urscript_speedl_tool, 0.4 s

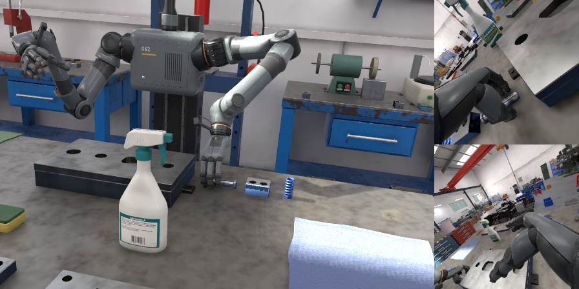R -485 202 1221, 88 40 -26, -23 -13 -96, 96, tips 17 -13 122, 29 106 124, 6 107 125, -18 107 121. L 13 490 1102, 6 100 -2, 22 1 97, 40, tips 16 -18 124, 26 -75 124, 6 -75 125, -15 -75 121. Camera 507, 2 32 95, 100 -7 0

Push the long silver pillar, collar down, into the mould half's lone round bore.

speedl(in_tool([0.000, 0.000, 0.000, 0.00, 0.00, 0.00]), a=5) # right
rq_move(0) # right
set_thumb([0.000, 0.000, 0.000]) # right
set_index([0.000, 0.000, 0.000]) # right
set_middle([0.000, 0.000, 0.000]) # right
set_ring([0.000, 0.000, 0.000]) # right
speedl(in_tool([-0.002, 0.002, -0.002, 0.00, 0.00, 0.00]), a=5) # left
rq_move(208) # left
set_thumb([0.004, -0.049, -0.010]) # left
set_index([-0.003, 0.025, -0.005]) # left
set_middle([0.000, 0.014, -0.005]) # left
set_ring([0.003, 0.016, 0.000]) # left
